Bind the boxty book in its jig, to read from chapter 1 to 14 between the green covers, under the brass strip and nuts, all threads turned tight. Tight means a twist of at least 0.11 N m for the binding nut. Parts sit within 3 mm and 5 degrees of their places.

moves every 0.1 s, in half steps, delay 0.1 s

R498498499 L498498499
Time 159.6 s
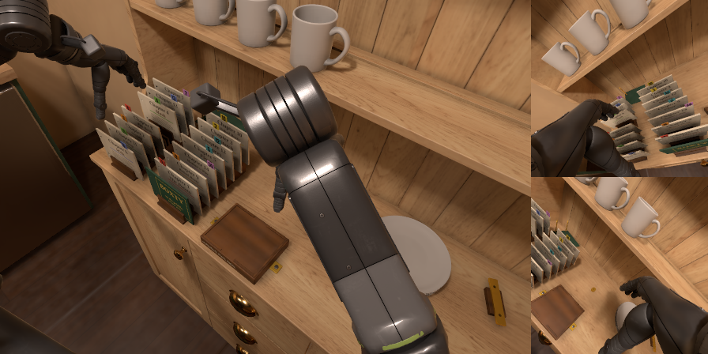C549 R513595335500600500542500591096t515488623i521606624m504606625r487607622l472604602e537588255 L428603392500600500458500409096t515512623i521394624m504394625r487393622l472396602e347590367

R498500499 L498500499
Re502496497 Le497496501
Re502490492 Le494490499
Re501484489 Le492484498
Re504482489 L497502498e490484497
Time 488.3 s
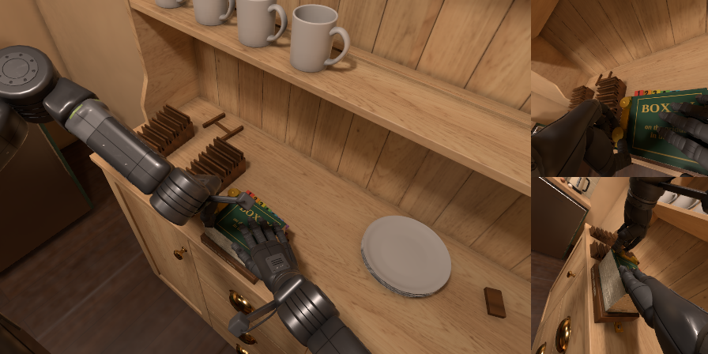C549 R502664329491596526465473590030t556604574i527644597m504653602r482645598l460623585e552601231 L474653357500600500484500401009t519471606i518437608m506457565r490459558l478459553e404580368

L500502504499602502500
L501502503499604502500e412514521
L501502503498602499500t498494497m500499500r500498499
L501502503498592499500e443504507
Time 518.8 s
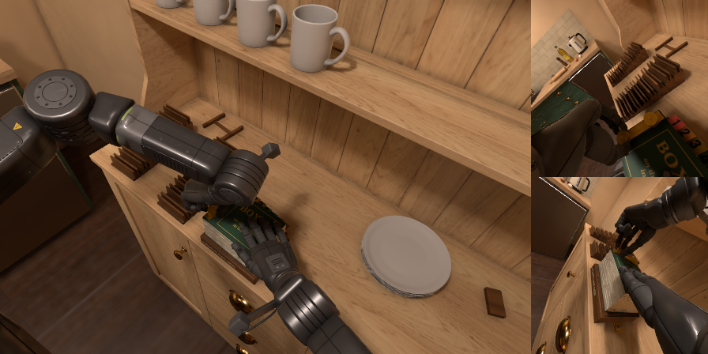C549 R502664329491596526465473590030t556604574i527644597m504653602r482645597l460623585e552601231 L475649357500600500578500437016t515470624i524439626m506438625r490460565l479461559e421586360

Ri499497504 Lt502479493i498511496m499512495r500500497
Lr500500497l501499497
Lr500500497
Ri500497503 L500498500500512500500r500500497l500500498e499488497
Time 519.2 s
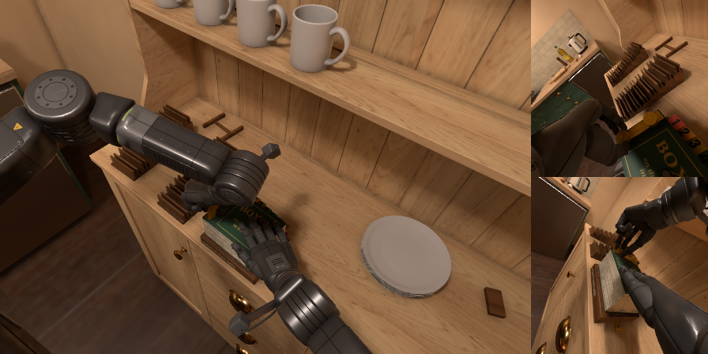C549 R502664329491596526465473590029t556604574i526643598m504653602r482645598l460623585e552601231 L475649357500600500578500437015t515469624i524440625m506438625r490460561l479461555e421586360

Ri500501498m500478519 L500498500500526500500r500500497l500500498e493472496
L499498502500536500500t502478492i498512496m500512495l500500498e490460494
Ri501501497 L499498502500538500500t501475490i498513495m500513494r500499497l500499498e489454491
Ri501501497 L499498502500540500500t499479493i498511496m500511495l500499498
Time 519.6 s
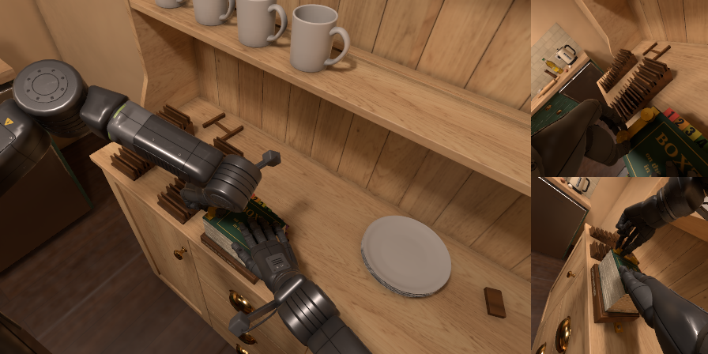C549 R502664329491596526465473590029t556604574i526643598m504653602r482645598l460623585e552601230 L475649357500600500562500421015t518469624i524440625m506439625r490460558l479460553e420579359

Ri501501497m501478519 L499498502500538500500t498478492i497512496m500511495
Ri501501497 L497498501500528500500t499475490i497514495m500513494r500499499l500499499
Ri501501497r500499501 Lt499472488i497515494m500514493
Ri501500497 Lr499499499l500499499
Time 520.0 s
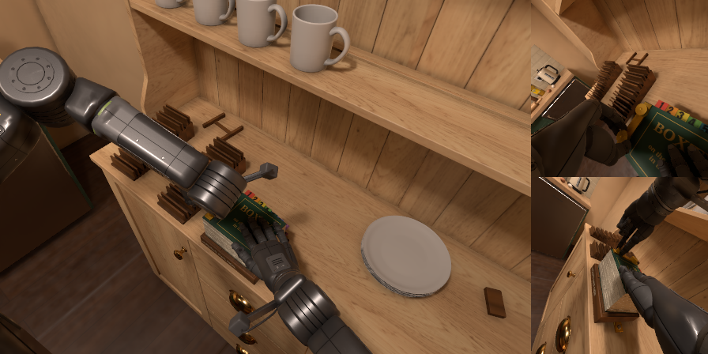C549 R502664329491596526465473590030t556604574i527643597m505654602r482645598l460623585e552601230 L475649357500600501545500411015t518469624i524439626m506439625r490458557l478459551e417576360

Ri500501496m500478519r500499500 Lr499499499
Ri500500498r500500499 Lt498473489i498516494
Rm500478519 L499498502498512499500
Ri500500501 L499498502498526499500
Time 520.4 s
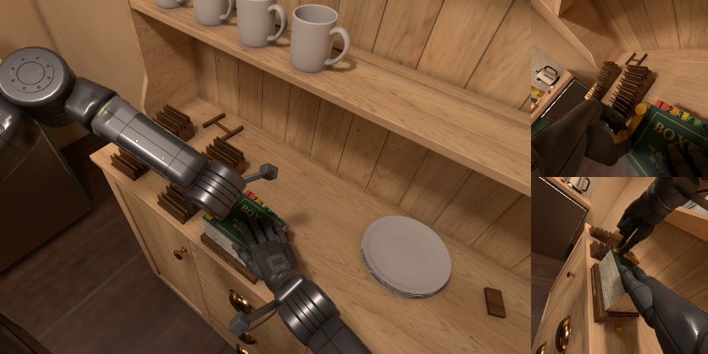C549 R502664329491596526465473590030t556604574i527644594m505654602r483645597l460623585e552601230 L475649357500600500543500410014t518469624i524440625m506439625r490458556l478458551e416576361

Ri500499502r500500501 L497498501500526500500
Rm500478518
Ri500499502 Lt497472488i497515494r500499500
L499498502
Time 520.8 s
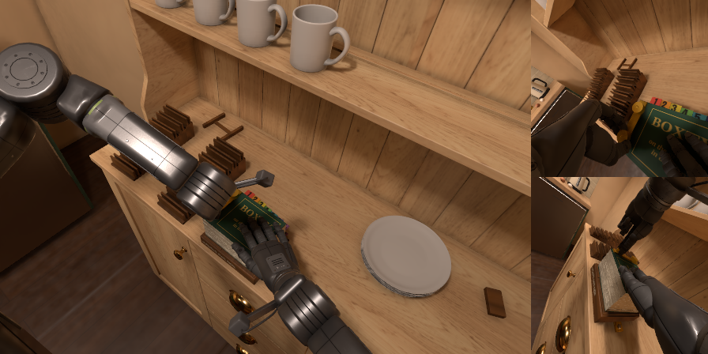C549 R502664329491596526465473590030t556604574i527644596m505654601r483645597l460623585e552601230 L475649357500600501533500405014t518469624i525440625m507439625r490458556l478458551e414576361

Rm500478519
L499498502500512500500
Rr500499500 L497498501500526500500e484488505
Ri499499501m500477519 L497498501498526499500
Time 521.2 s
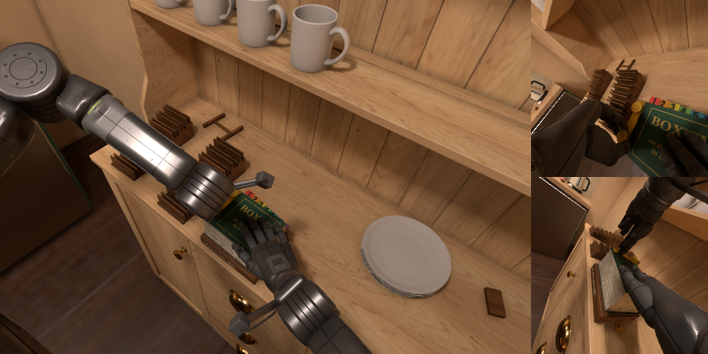C549 R502664329491596526465473590030t556604574i527644596m505654601r483645597l460623585e552601231 L475649357500600501525500403014t517469624i525440625m507438625r490457556l478458551e413575362

Rr500500499
Rr500499500
Ri500499501m500477519r500500501
Ri500499502
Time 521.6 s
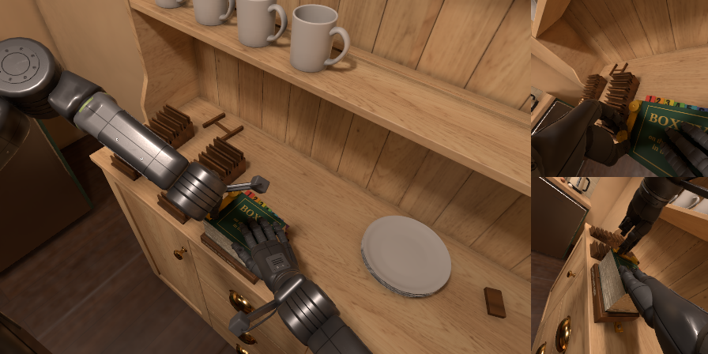C549 R502664329491596526465473590030t556604574i527643596m504653602r483645597l460623585e552601230 L475649357500600500519500402014t517469624i525440625m507438625r490457556l478458551e412574362

L497498501500512500500
L497498501500526500500
Ri500500501m500477520 L497498501500524500500t497472488
Ri499500500
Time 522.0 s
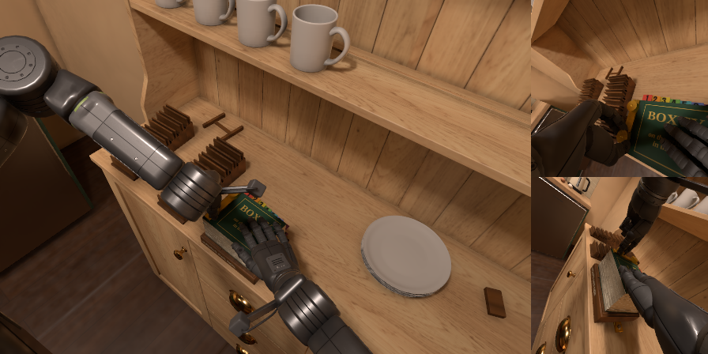C549 R502664329491596526465473590030t556604574i527644597m504653602r483645597l460623585e552601230 L475649357500600500507500400014t517469624i525440625m507438625r490457556l478458551e409574364

Rr500500499 L497498501500504500500
Rr500499500
Ri500499501
Ri500500499 L497498501500512500500
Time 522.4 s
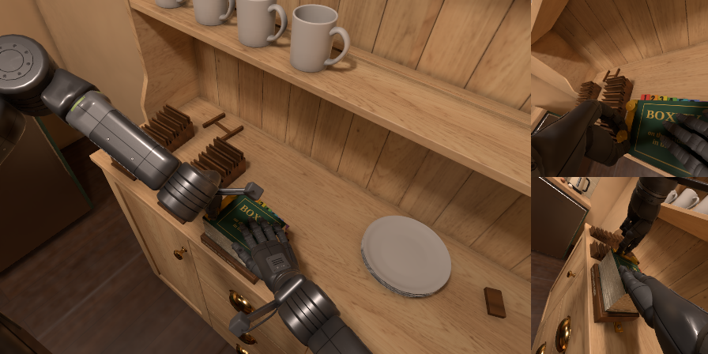C549 R502664329491596526465473590030t556604574i526643597m504654602r483645597l460623585e552601230 L475649357500600500505500400015t517469624i525440625m507438625r490457556l478458551e409574364

Ri500499501 L497498501500526500500
Ri500500499m500477519 L497498501500524500500
L497498501498514499500
Ri500500498
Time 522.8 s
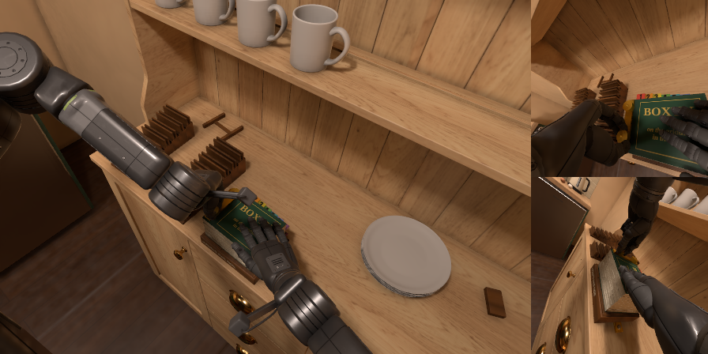C549 R502664329491596526465472590029t556604574i526643598m504653602r483644597l460623585e552601230 L475649357500600500492500400015t517469624i525440625m507438625r490457556l478458551e406574365

hold
Ri500501498
Ri501501497m500478518 L497498501500510500500
Ri501501496 L497498501500526500500e482492504
